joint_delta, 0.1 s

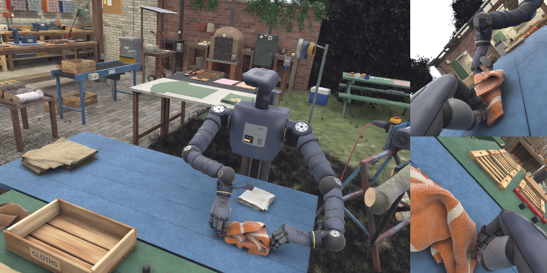R joints 66 7 -66 71 35 -72 44, 663 37 819, 2 1 -100, 97 24 2, 1, tips 13 37 124, 22 52 126, 3 53 127, -13 47 122, -28 49 109. L joints 57 37 -51 41 140 -80 -97, 638 236 824, 13 -66 -74, -14 73 -67, 0, tips 15 -40 125, 21 -54 127, 4 -46 125, -12 -47 122, -27 -49 109. Torso joints 588. Base. Camera 1618 286 1621, -87 -33 -38, -38 92 9

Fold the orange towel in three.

R504507505511507489497499t508542476i497475487m502484491r500500500l501500500 L504508500509498499513501t506455473i497528486m502511494r500500500l500500500 B500500500
